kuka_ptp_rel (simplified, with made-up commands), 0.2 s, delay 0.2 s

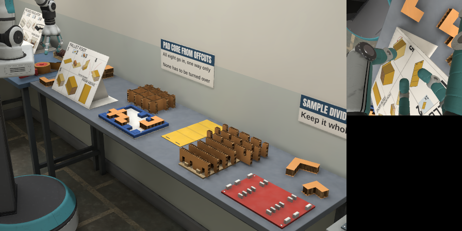R joints -50 -2 138 -1 44 55, 276 260 239, 1 0 -100, 100 -8 1, 48, tips 0 -32 146, 110 -36 132, 19 26 146, -19 26 147, -110 -36 132. Torso joints 752. Base. Camera 209 -2419 976, 26 88 -41, 96 -29 0

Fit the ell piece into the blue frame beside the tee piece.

PTP_REL {A1 -4.19, A2 6.95, A3 -1.18, A4 0.33, A5 -5.92, A6 -1.60}
SET_little({little_x -0.8, little_y -0.4, little_z -0.9})
